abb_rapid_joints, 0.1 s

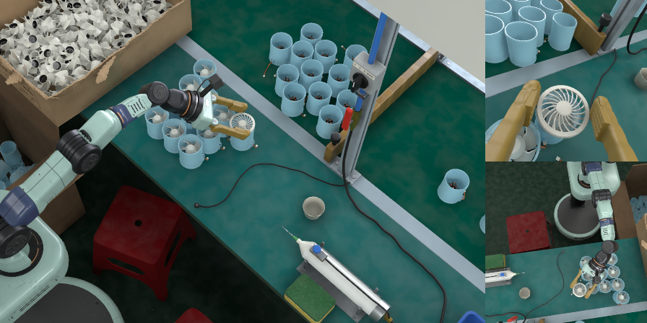R joints 1 64 35 128 -45 66, 614 -136 96, 62 -57 -54, -66 -75 2, 57. Torso joints 538. Camera -63 -751 1541, 36 32 -87, 69 -72 2
MoveAbsJ [1.3,64.0,34.7,127.9,-44.6,66.1], vmax, fine, tool0;
g_MoveTo 57.2;
Set_torso [538.2];

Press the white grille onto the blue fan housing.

MoveAbsJ [1.3,66.4,30.4,129.3,-45.6,64.2], vmax, fine, tool0;
g_MoveTo 47.6;
